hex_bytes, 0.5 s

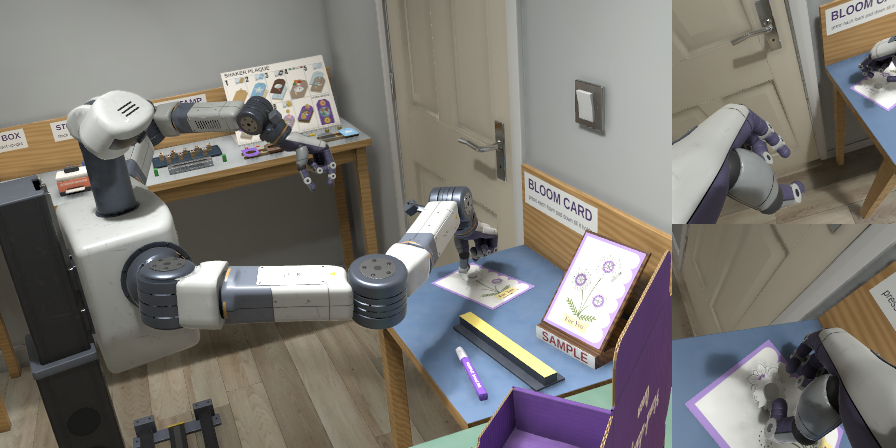R 202 728 1431, 1 100 2, 55 -2 84, 18, tips 17 24 107, 17 70 108, 6 43 74, -10 40 66, -21 39 59. L -106 563 1634, 17 93 -31, -92 4 -38, 19, tips 15 -21 125, 15 -65 126, 6 -43 74, -10 -40 66, -21 -39 60. Base. Camera 757, -5 38 92, 99 13 0

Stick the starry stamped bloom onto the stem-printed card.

7FF80284A800800800E6D8088377EE8117897EB8017FE7EC7F47FF7FC806801807B415F0964644A2F4E3FFF8117317CB81C8BF7C78008007E58018017E77F77FB7E1800800800
